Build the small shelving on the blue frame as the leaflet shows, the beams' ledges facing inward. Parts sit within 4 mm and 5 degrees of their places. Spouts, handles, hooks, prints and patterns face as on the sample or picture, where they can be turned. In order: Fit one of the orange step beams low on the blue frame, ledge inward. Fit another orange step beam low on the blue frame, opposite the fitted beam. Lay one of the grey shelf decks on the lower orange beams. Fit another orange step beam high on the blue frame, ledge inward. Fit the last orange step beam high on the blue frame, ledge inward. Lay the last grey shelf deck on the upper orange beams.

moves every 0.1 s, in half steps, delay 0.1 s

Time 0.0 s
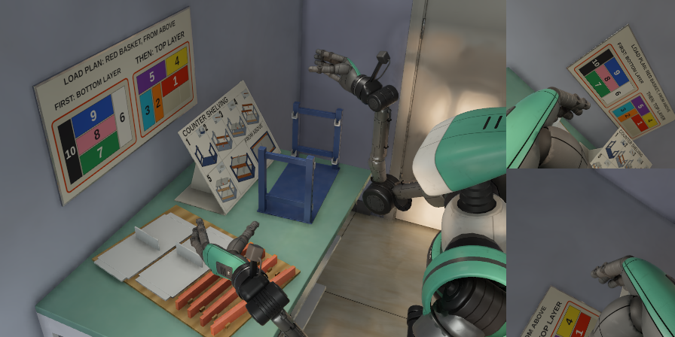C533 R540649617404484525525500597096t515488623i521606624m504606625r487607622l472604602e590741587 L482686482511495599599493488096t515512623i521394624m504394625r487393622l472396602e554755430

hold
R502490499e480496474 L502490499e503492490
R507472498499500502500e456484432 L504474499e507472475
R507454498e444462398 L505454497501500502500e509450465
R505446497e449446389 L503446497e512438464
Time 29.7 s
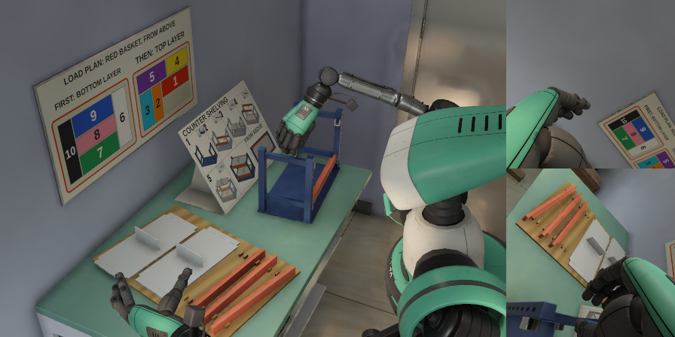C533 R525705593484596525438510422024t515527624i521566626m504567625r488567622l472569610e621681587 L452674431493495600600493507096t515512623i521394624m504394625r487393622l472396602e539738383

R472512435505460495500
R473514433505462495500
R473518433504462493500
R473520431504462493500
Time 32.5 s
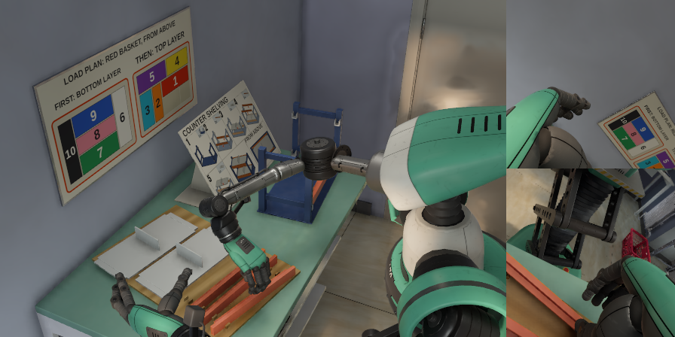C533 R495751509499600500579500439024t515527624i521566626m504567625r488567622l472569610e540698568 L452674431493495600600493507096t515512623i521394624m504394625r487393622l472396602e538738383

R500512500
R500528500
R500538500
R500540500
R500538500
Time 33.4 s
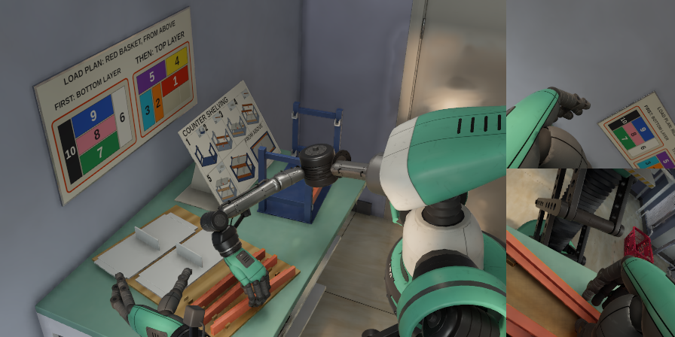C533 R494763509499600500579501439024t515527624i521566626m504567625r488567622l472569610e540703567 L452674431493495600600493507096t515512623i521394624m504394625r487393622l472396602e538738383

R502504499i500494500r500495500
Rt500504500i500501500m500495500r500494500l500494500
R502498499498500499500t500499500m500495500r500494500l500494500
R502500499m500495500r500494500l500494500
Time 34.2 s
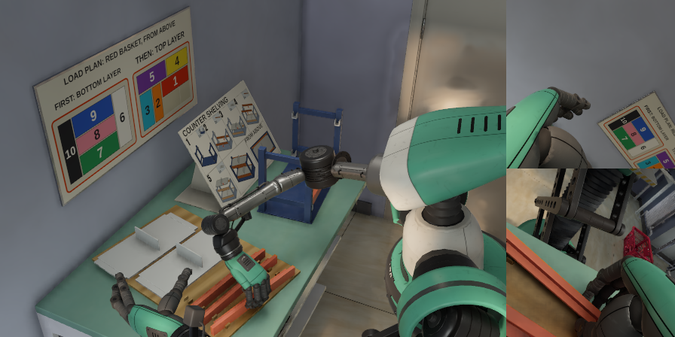C533 R495764509499600499579500439017t515529625i521563625m504558625r487556622l472556609e540704567 L452674431493495600600493507096t515512623i521394624m504394625r487393622l472396602e538738383

Ri500495498m500497499r500499499
Rt500512497m500496499r500497499
R502492501i500495499
R502482501
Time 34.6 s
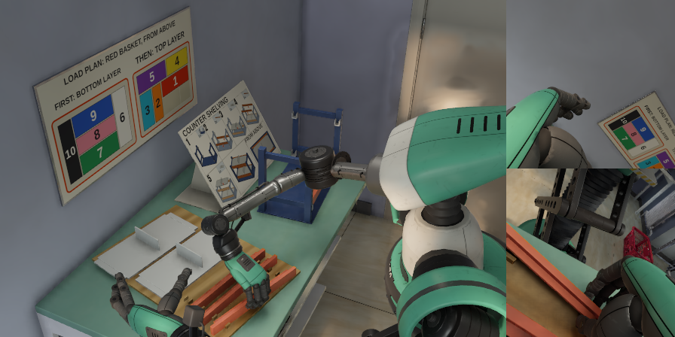C533 R495764509499600499579500439014t516531624i521561624m504559625r487556622l472558609e540704567 L452674431493495600600493507096t515512623i521394624m504394625r487393622l472396602e538738383

R502466501i500496499r501498499
R502450499e500476508
R502444499
R502448501
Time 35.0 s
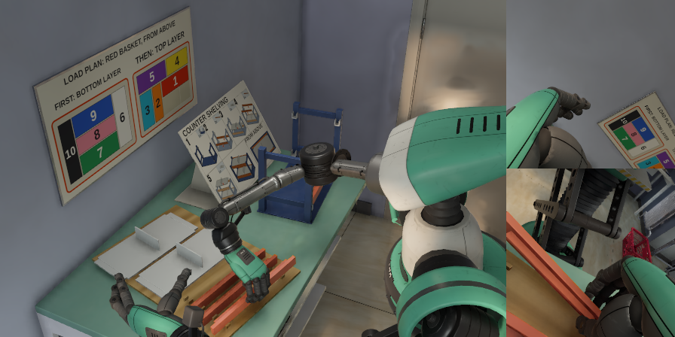C533 R495758509499600499579500439013t515532624i521561624m504559625r488557622l472558609e540702567 L452674430493495600600493507096t515512623i521394624m504394625r487393622l472396602e538738383

R499466502i500496499m500496498r500496498l500499501
R500482500i500494499
hold
Rm501496499
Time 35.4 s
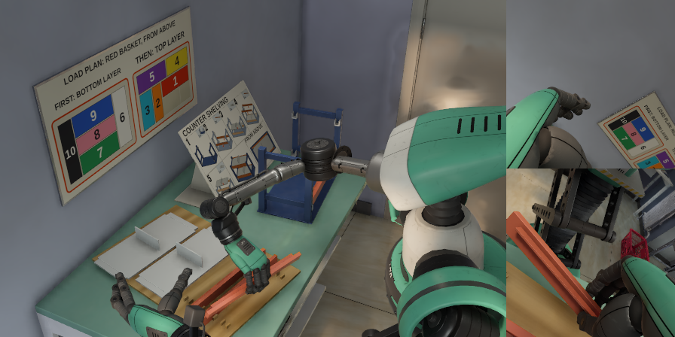C533 R495752509499600499579500439008t516536623i521561625m504557624r488555621l472558610e540699568 L452674431493495600600493507096t515512623i521394624m504394625r487393622l472396602e538738383

Rt499508498l501499500
R501498502
R502490515501506502500
R506480531501514504500
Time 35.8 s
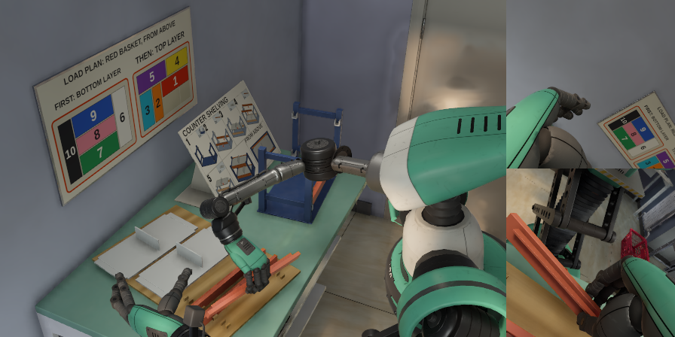C533 R495752509499600499579500438008t516535624i521560625m504557625r488555621l473557610e540699568 L452674430493495600600493507096t515512623i521394624m504394625r487393622l472396602e538738383

R511466553502522507500
R514456570502528507500
R515448583502534509500e571468558
R518446588502538509500
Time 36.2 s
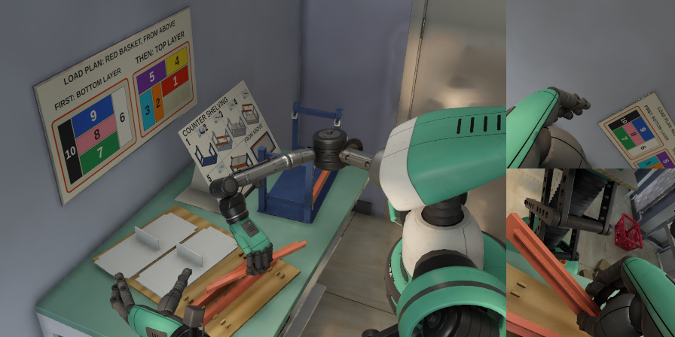C533 R497745521495600501568504426008t516535624i521560625m504557625r488555621l473557610e548696576 L452674431493495600600493507096t515512623i521394624m504394625r487393622l472396602e538738383

R517444590502540507500
R519446590502540507500
R517446590500538506500
R520446586500538506500
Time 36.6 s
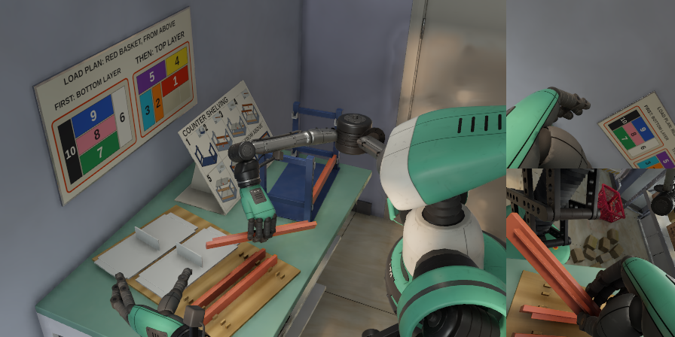C533 R500734539490599504545509411008t516535624i521560625m504557625r488555621l473557610e564690587 L452674431493495600600493507096t515512623i521394624m504394625r487393622l472396602e539738383

R520446586501538504500
R521448584501540504500
R521448584499540504500t498508497i499494498r500499500
R523448583499538502500
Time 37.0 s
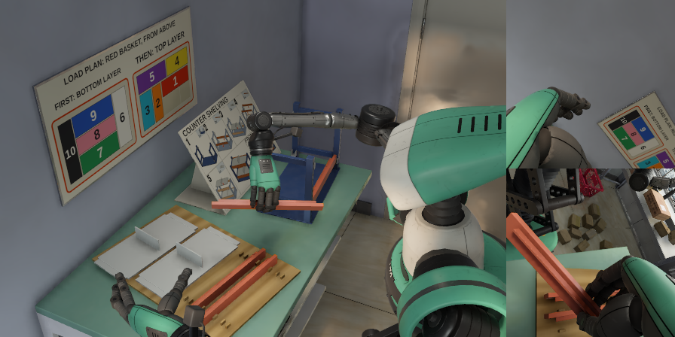C533 R505722559487599507515509402008t516535624i521560625m504557625r488555621l473557610e583685592 L452674431493495600600493507096t515512623i521394624m504394625r487393622l472396602e539738383

R523450583499538502500
R523452583499538502500r501497499
R525452583499540504500
R528452582497540503500
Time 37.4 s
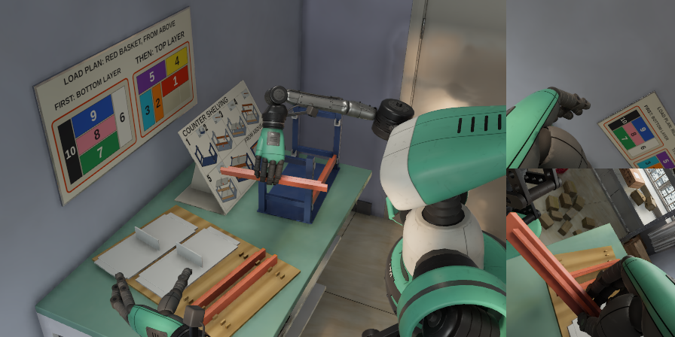C533 R509713574488599509492508401008t515535623i520560625m504557625r488555621l473557610e592683592 L452674431493495600600493507096t515512623i521394624m504394625r487393622l472396602e539738383

R528452580497540503500
R526454580497538503500
R526454580497538505500e532500498
R528456580495538505500e528504497
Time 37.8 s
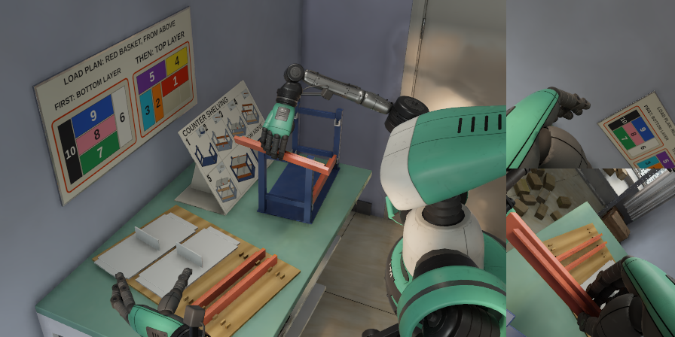C533 R516703592488599510461505408008t515535623i520560625m504557625r488555621l473557610e602681592 L452674431493495600600493507096t515512623i521394624m504394625r487393622l472396602e539738383

R530460581495538505500
R532464583495538503500
R531468585493538502500
R532472587493538504500
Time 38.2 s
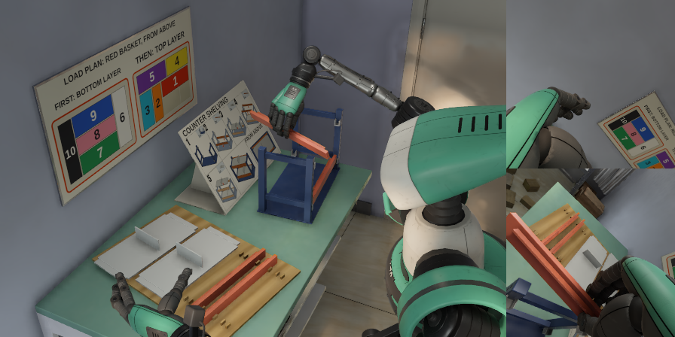C533 R522695609487599508438499421008t515535623i520560625m504557625r488555621l473557610e606681591 L452674431493495600600493507096t515512623i521394624m504394625r487393622l472396602e539738383

R533484592493538504500
R537494595493538502500
R536512597493536502500
R535530592493534502500
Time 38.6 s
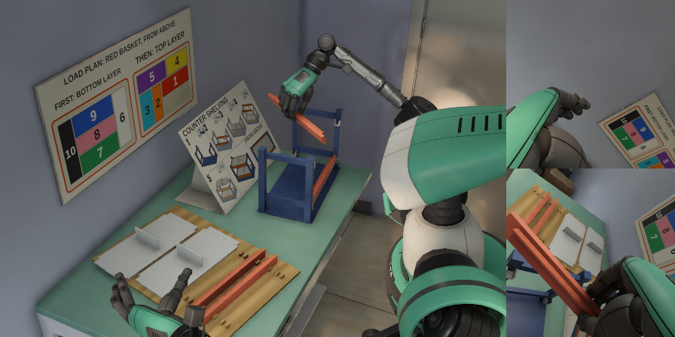C533 R530694628487599506420493440008t515535623i520560625m504557625r488555621l473557610e608681591 L452674431493495600600493507096t515512623i521394624m504394625r487393622l472396602e539738383

R526556571494526500500
R518576548496518499500
R508588523
R504592507
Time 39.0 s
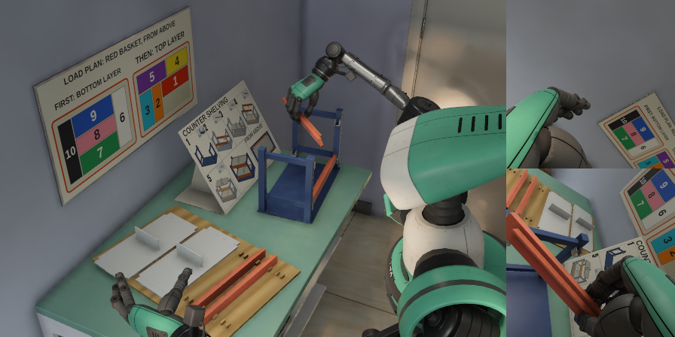C533 R534706639488599504413491452008t515535623i520559625m504557625r488555621l473556610e609681591 L452674431493495600600493507096t515512623i521394624m504394625r487393622l472396602e539738383

R501592498t500508498m500496498r500498499
R499592498501502502500e518514496
R498590499501508504500
R498584499502514507500
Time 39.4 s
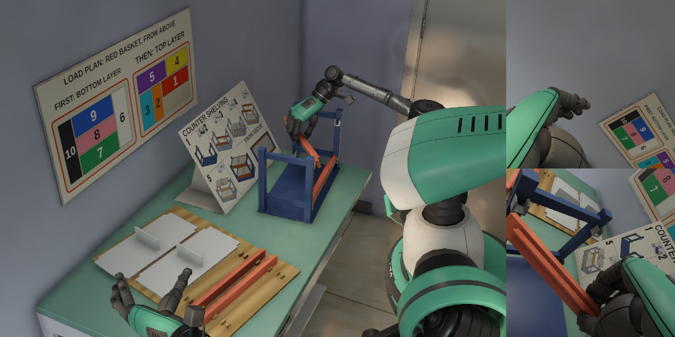C533 R534725640487599505412491453008t516535624i520559625m504557625r488555621l473556610e613683590 L452674431493495600600493507096t515512623i521394624m504394625r487393622l472396602e539738383

R498564499503522511500
R498540501504528516500
R496522501504532518500
R495516503504534518500
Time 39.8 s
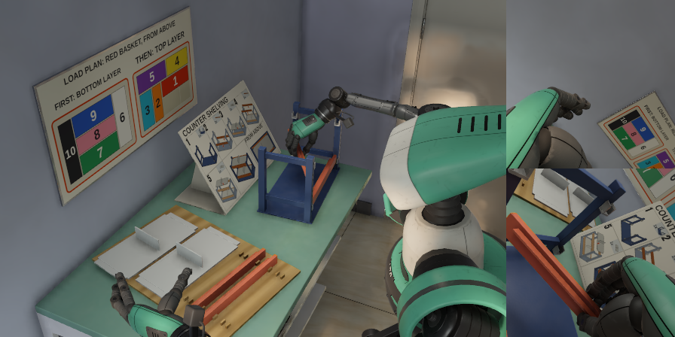C533 R533737641481598510407485468008t516535624i520559625m504557625r488555621l473556610e620684587 L452674431493495600600493507096t515512623i521394624m504394625r487393622l472396602e538738383

R495516503502534517500
R495516503501534519500
R496516501501532519500
R496516501501532519500
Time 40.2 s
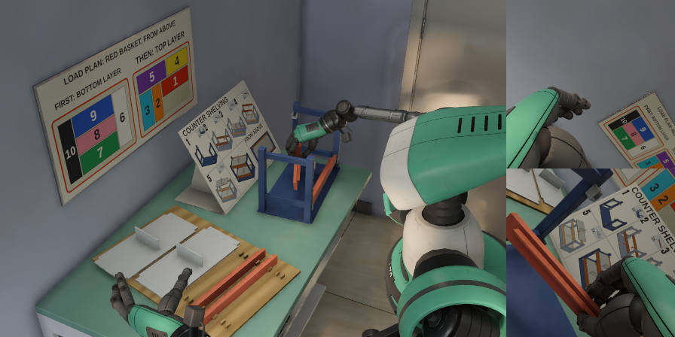C533 R532741642471594518404472492008t516535624i520559625m504556625r488555621l473556610e629686583 L452674431493495600600493507096t515512623i521394624m504394625r487393622l472396602e539738383

R495514503499530518500
R495514503499526518500
R496510501498520514500
R498506499499514510500
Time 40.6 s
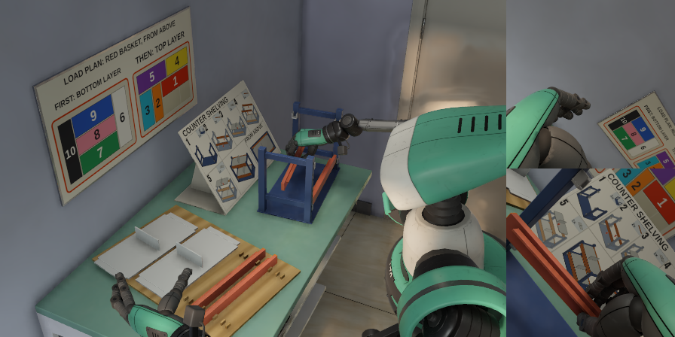C533 R531744642464590524409461510008t516535624i520559625m504556625r488555621l473556610e633688580 L452674431493495600600493507096t515512623i521394624m504394625r487393622l472396602e539738383

R500502500
hold
hold
R489504503
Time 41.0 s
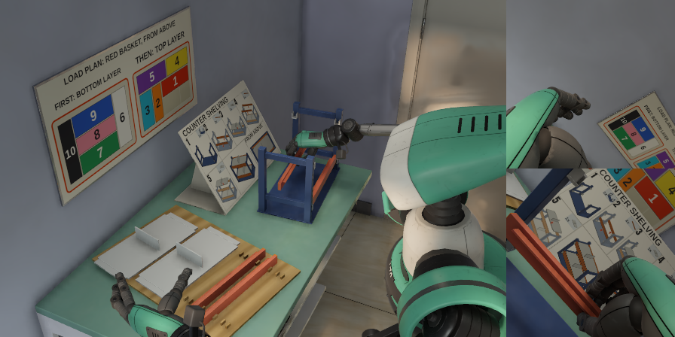C533 R531744642463589525410459512008t516535624i520559625m504556625r488555621l473556610e634688580 L452674431493495600600493507096t515512623i521394624m504394625r487393622l472396602e539738383

R478508506500498500500
R471512509499496498500
R473512509499496498500
R477508508t498508498i501494498r500499500
